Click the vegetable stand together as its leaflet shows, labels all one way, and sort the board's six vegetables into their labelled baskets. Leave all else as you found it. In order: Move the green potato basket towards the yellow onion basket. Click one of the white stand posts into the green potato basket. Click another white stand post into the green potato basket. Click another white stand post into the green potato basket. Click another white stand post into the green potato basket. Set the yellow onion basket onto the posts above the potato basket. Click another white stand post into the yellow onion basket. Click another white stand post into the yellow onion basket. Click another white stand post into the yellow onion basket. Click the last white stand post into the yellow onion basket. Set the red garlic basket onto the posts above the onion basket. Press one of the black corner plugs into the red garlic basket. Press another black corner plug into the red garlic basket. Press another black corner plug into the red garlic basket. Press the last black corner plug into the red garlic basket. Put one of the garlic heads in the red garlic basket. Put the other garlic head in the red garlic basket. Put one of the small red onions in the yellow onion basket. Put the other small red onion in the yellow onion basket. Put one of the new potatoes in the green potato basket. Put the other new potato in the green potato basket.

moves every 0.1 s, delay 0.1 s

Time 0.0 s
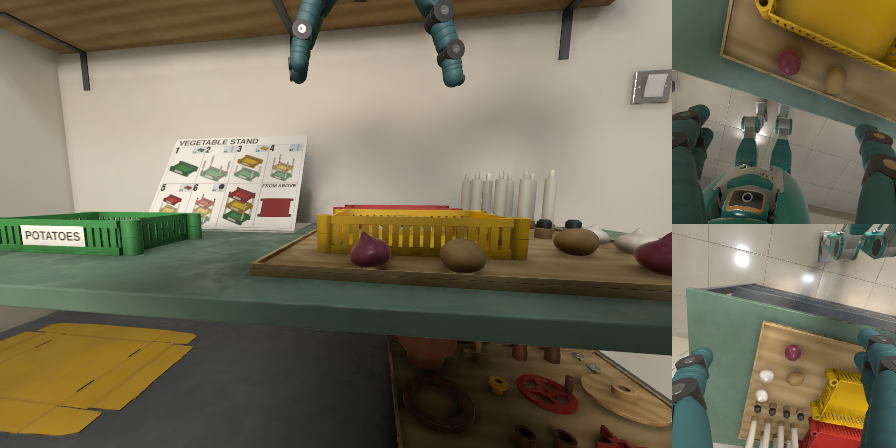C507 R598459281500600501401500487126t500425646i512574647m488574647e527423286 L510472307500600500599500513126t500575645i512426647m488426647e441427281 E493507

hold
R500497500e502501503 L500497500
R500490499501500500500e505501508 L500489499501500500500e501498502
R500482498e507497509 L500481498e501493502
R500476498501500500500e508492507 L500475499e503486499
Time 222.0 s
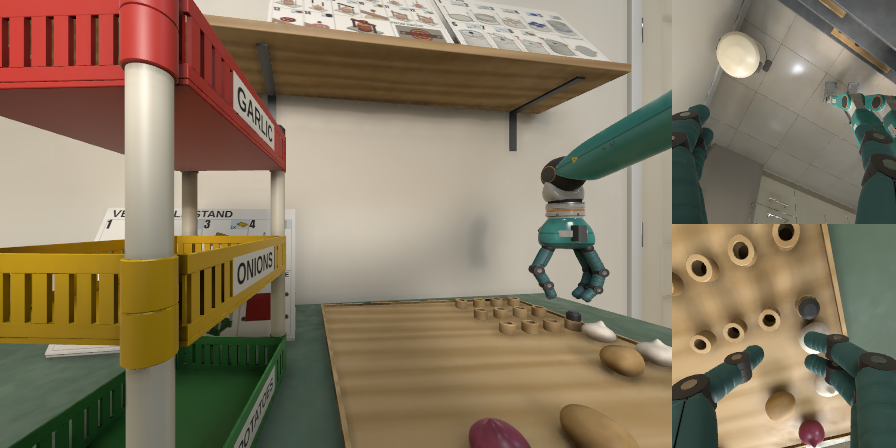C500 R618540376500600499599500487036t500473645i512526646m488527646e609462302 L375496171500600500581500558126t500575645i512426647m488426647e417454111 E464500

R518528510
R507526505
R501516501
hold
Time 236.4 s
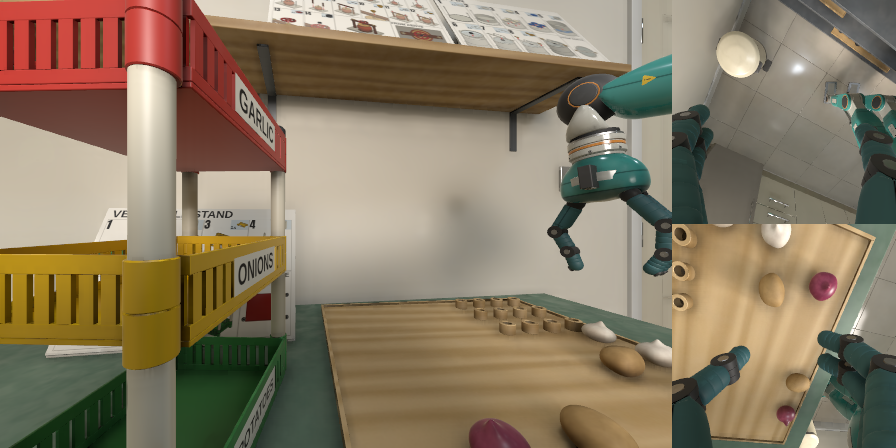C500 R600517336503600493544492410061t500460645i512538647m488539646e630466272 L375496171500600500581500558126t500575645i512426647m488426647e417454111 E464500

R553528525506498502500e503505494
R548529523506498502500e502505498
R534529517e500503502
R520527511e498501505
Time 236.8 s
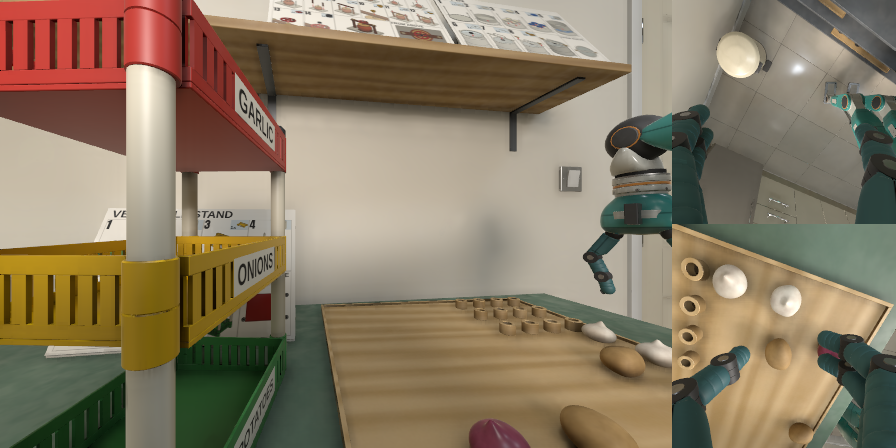C500 R620530345500600499546499411061t500460645i512538647m488539646e631468271 L375496171500600500581500558126t500575645i512426647m488426647e417454111 E464500

R508516507
R502505503
hold
hold
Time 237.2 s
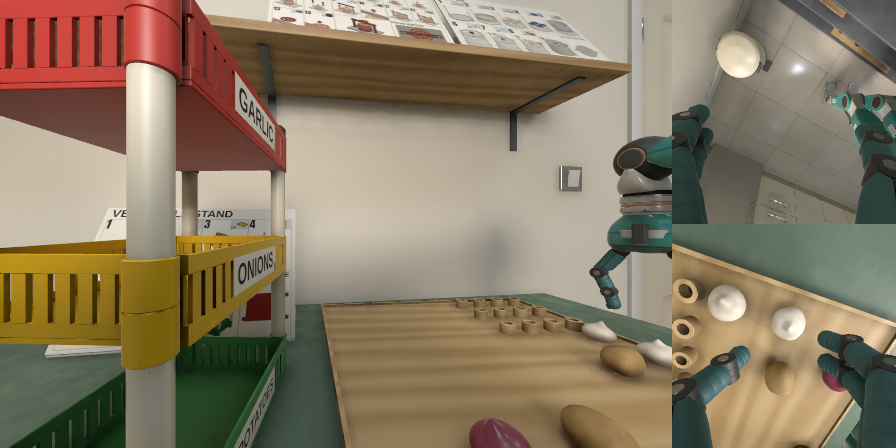C500 R623534347500600500546500411061t500460645i512538647m488539646e631468272 L375495171500600500581500558126t500575645i512426647m488426647e417454111 E464500

R500502501501507500500
R501505500501515500500
R502508499500521500500
R502509499500524500500e500502500
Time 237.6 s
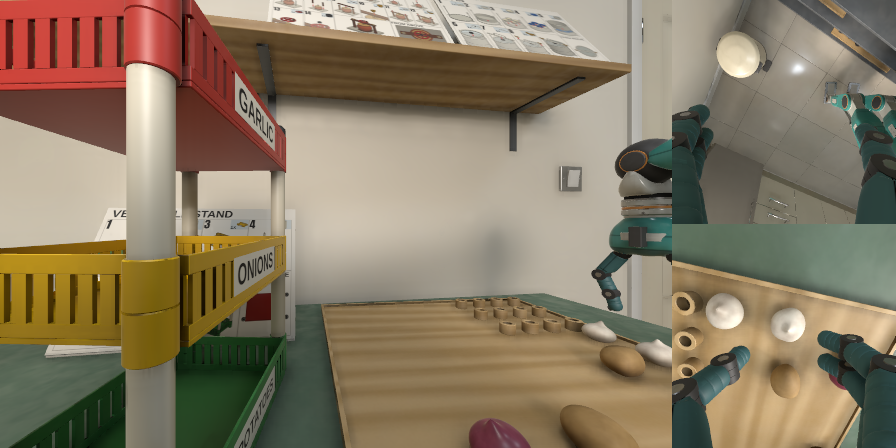C500 R623537346500600500523500403061t500460645i512538647m488539646e631468272 L375495171500600500581500558126t500575645i512426647m488426647e417454111 E464500

R502509499500526500500e500503500
R502509500501526500500e500501500
R502509500501525500500e500499500
R502510499500523500500e500499501
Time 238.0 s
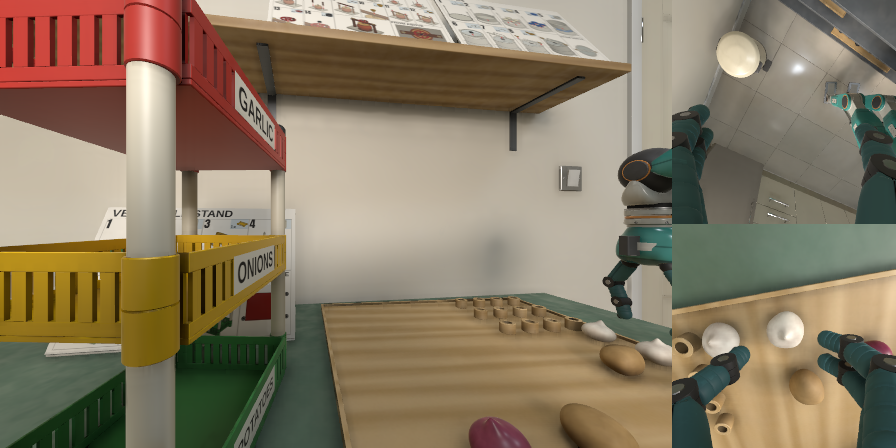C500 R624541346500600501485501401061t500460645i512538647m488539646e631468272 L375495171500600500581500558126t500575645i512426647m488426647e417454111 E464500

R502514499500518500500e498495504
R502518499500512500500e497493505
R501523499e495492509
R501523500e494491511
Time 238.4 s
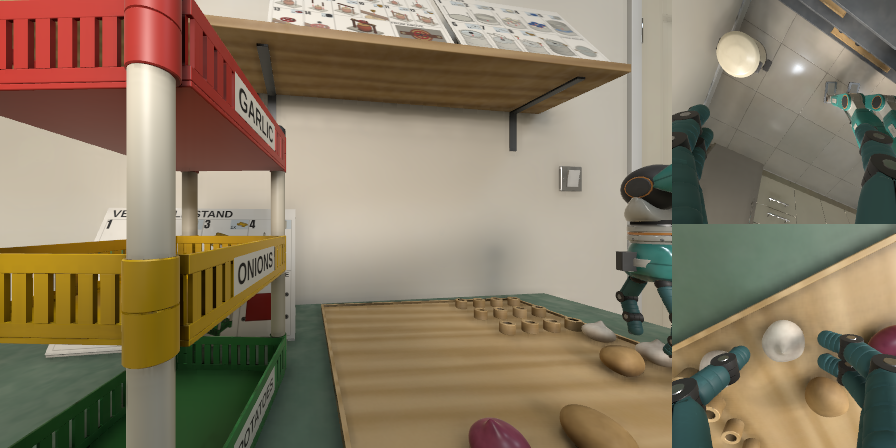C500 R625548346500600501470500404061t500460645i512538647m488539646e629466275 L375495171500600500581500558126t500575645i512426647m488426647e417454111 E464500

R501515500
hold
hold
hold
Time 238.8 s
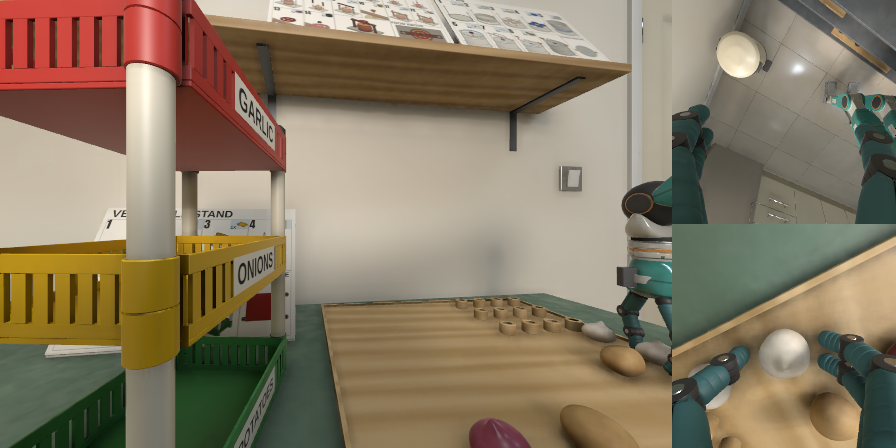C500 R625552346500600501471501404061t500460645i512538647m488539646e628464277 L375495171500600500581500558126t500575645i512426647m488426647e417454111 E464500

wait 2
R499500500
hold
R499501500
hold
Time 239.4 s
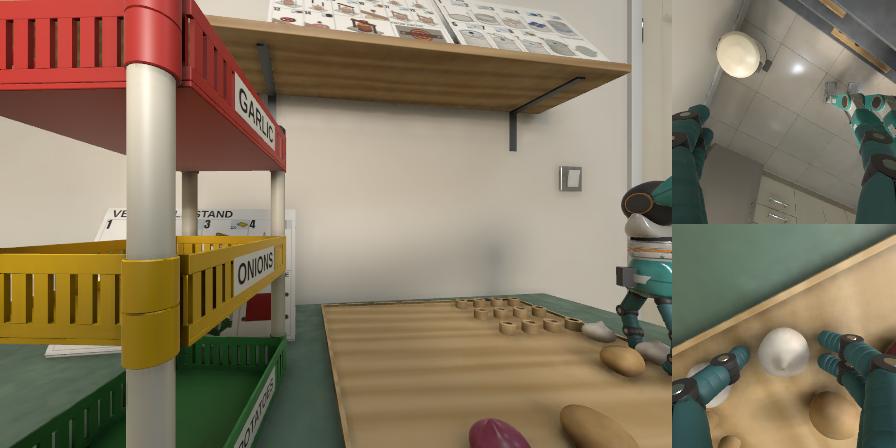C500 R624552346500600501471500404061t500460645i512538647m488539646e628464277 L375495171500600500581500558126t500575645i512426647m488426647e417454111 E464500

R500500500
hold
Rt500505500i500495500m500495500
hold
Rt500505500i500495500m500495500
Rt500505500i500495500m500495500
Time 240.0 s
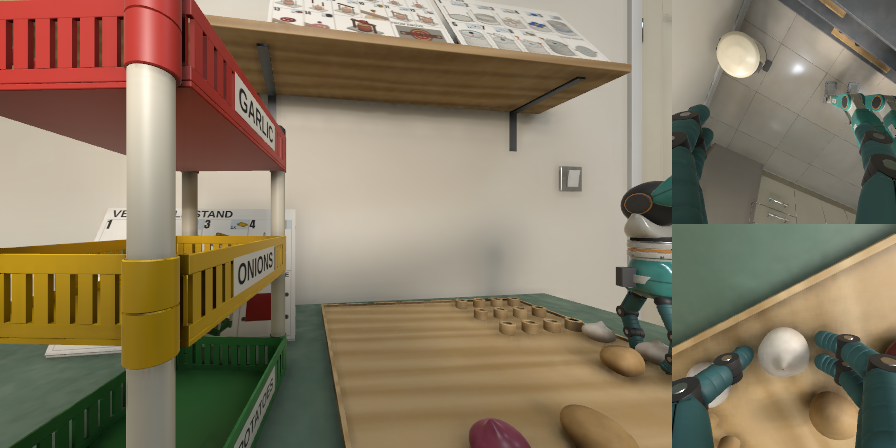C500 R624552346500600501471501404052t500465646i512534647m488534646e628464277 L375495171500600500581500558126t500575645i512426647m488426647e417454111 E464500

Rt500505500i500495500m500495500
Rt500505500i500495500m500495500
Rt500505500i500494500m500495500
Rt500505500i500494500m500495500
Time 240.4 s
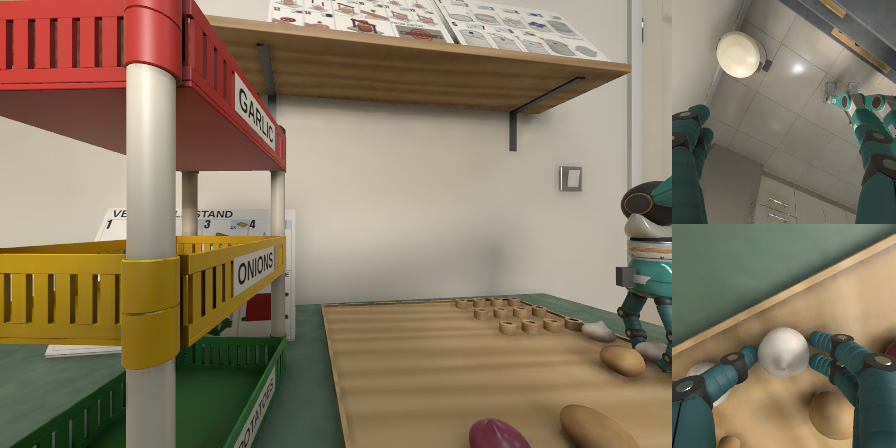C500 R624552346500600501471501404042t500470646i512529647m488529646e628464277 L375495171500600500581500558126t500575645i512426647m488426647e417454111 E464500

Rt500505500i500494500m500495500
Rt500501500i500499500m500500501
Rt500511496i500491497m500493498
Rt500522492i500483494m500484495
Rt500529488i500477492m500477492
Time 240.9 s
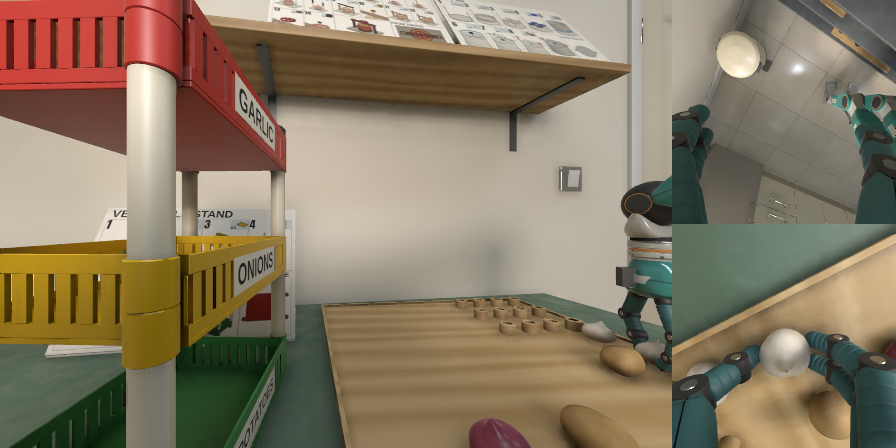C500 R625552346500600501471500404036t500473645i512526647m488527647e628464277 L375495171500600500581500558126t500575645i512426647m488426647e417454111 E464500

Rt500527489
R495492501t500527489i500477492m500478493
R487478501
R475466501
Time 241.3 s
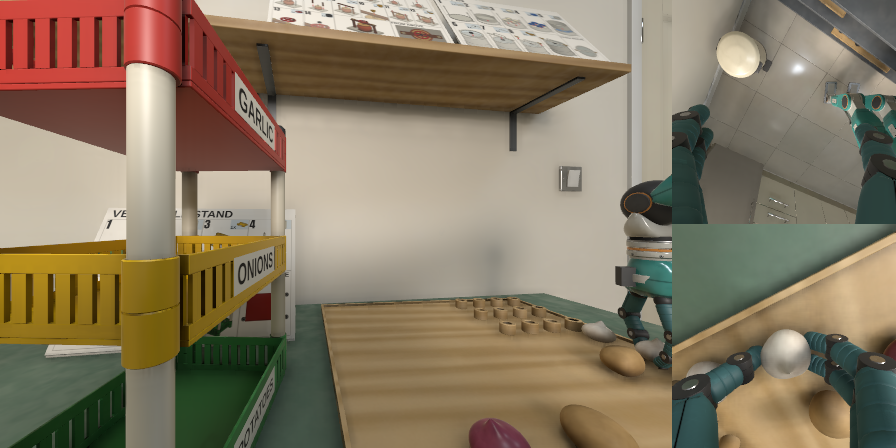C500 R622548346500600501471501404033t500476644i512525646m488526646e629464275 L375495171500600500581500558126t500575645i512426647m488426647e417454111 E464500

R460460502e501498497
R452458503e498499504
R450458503500501500500e495497509
R450458503e492495514
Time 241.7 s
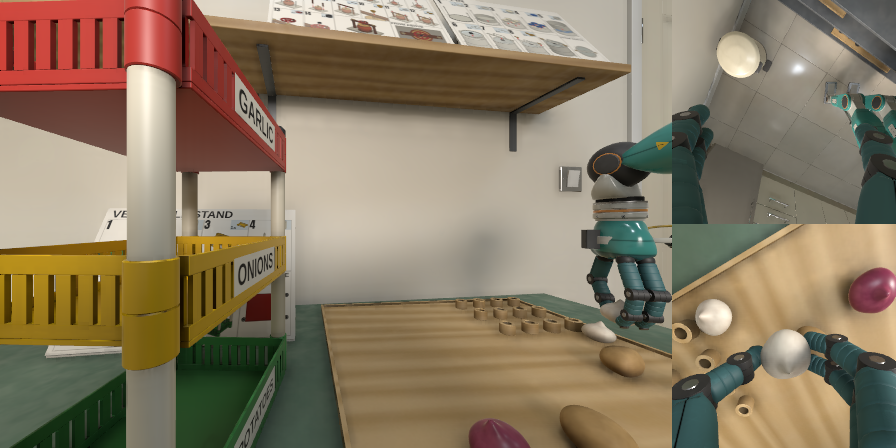C500 R606532347500600501471501404033t500476644i512525646m488526646e628463276 L375496171500600500581500558126t500575645i512426647m488426647e417454111 E464500

R450458503e490494518
R450458503
R450458503
R450458502
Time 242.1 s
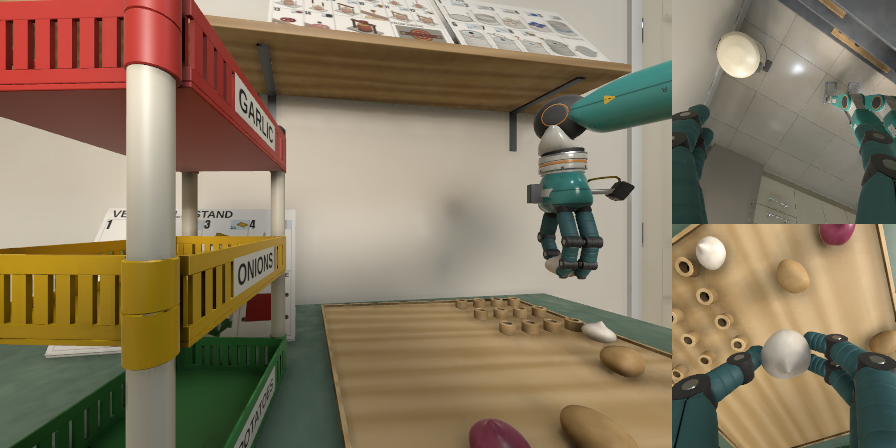C500 R584514348500600501470501405033t500476644i512525646m488526646e623459285 L375496171500600500581500558126t500575645i512426647m488426647e417454111 E464500

R449457503500500500500
R450458503
R450458503
R450458502
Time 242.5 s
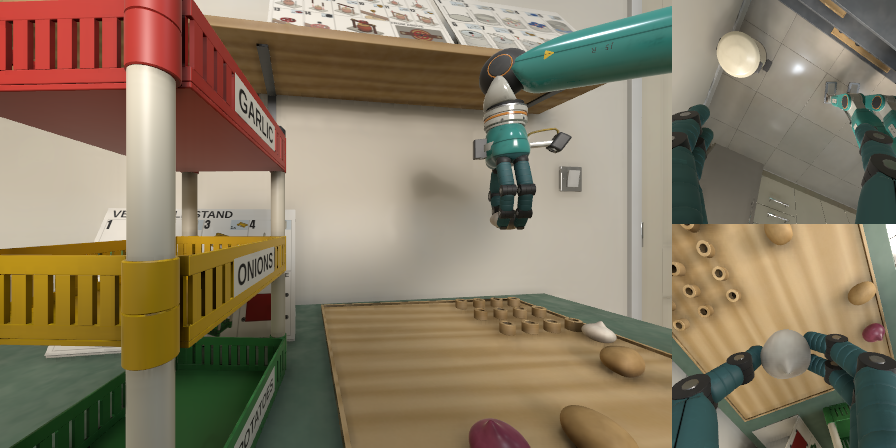C500 R562495348500600501470501404033t500476644i512525646m488526646e611453297 L375496171500600500581500558126t500575645i512426647m488426647e417454111 E464500

R450457503
R450457503e458478521
R450458502e454474517
R450458502
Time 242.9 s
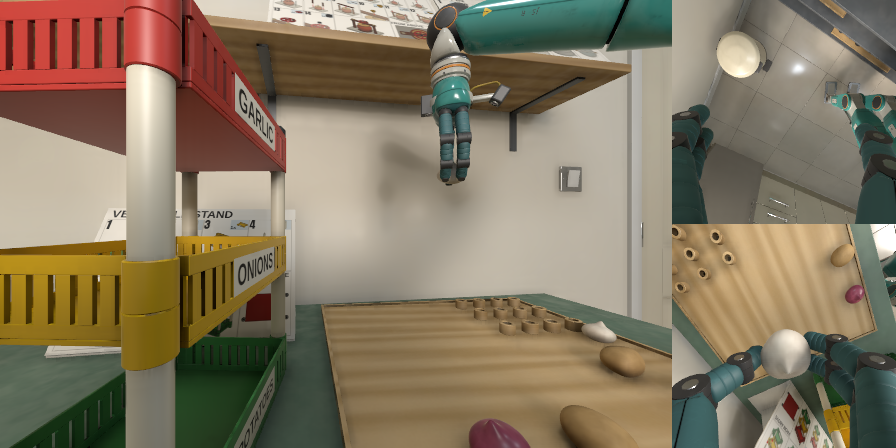C500 R537474349500600500471500404033t500476644i512525646m488526646e592443306 L375495171500600500581500558126t500575645i512426647m488426647e417454111 E464500

R449458502
R447462499e445468501
R444468493e446465492
R443475486e449472490
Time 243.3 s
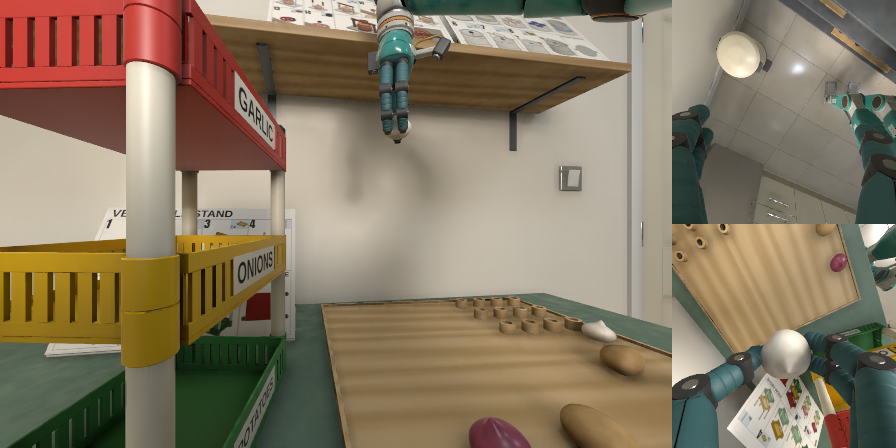C500 R514457348500600500471500404033t500476644i512525646m488526646e569430307 L375495171500600500581500558126t500575645i512426647m488426647e417454111 E464500

R442486480e453483492
R441493476
R441498473
R442499471
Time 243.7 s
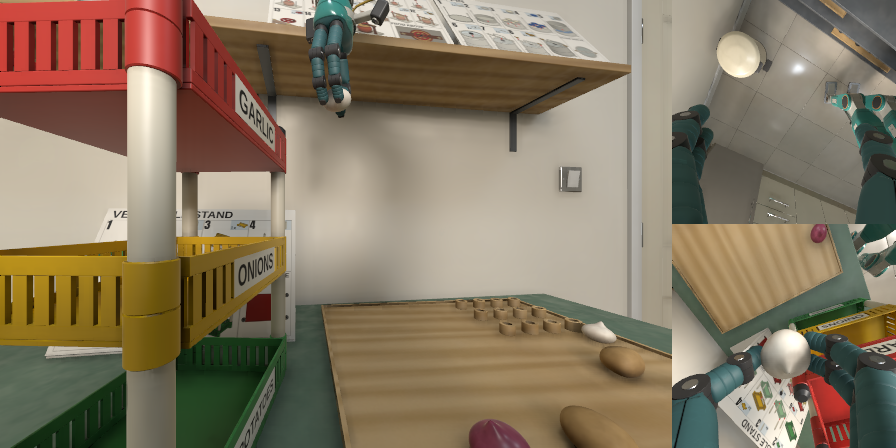C500 R488453338501600500471500404033t500476644i512525646m488526646e548425304 L375496171500600500581500558126t500575645i512426647m488426647e417454111 E464500

R442500471
R442504471
R443512472
R457523479
